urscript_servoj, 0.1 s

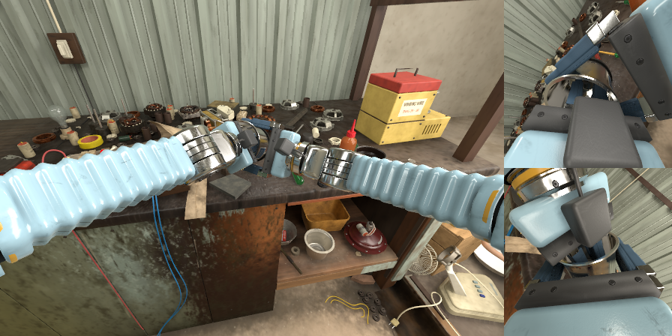R joints 7 -7 15 121 97 37 -4, 507 -79 175, 67 74 -3, 38 -31 87, 88. L joints -58 12 -16 104 -58 14 -3, 526 -102 161, 77 -53 -36, -58 -34 -74, 21. Torso joints 255. Camera 59 -17 416, 81 -15 -57, -18 -98 0
servoj([0.1205, -0.1236, 0.2546, 2.1184, 1.6995, 0.6493, -0.0707]) # right
rq_move(15) # right
servoj([-1.0099, 0.2092, -0.2812, 1.8105, -1.0132, 0.2511, -0.0514]) # left
rq_move(199) # left
set_torso([0.255])

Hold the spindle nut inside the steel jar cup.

servoj([0.1158, -0.1285, 0.2605, 2.1206, 1.6970, 0.6564, -0.0595]) # right
rq_move(41) # right
servoj([-1.0086, 0.2282, -0.2899, 1.7997, -1.0249, 0.2388, -0.0388]) # left
rq_move(207) # left
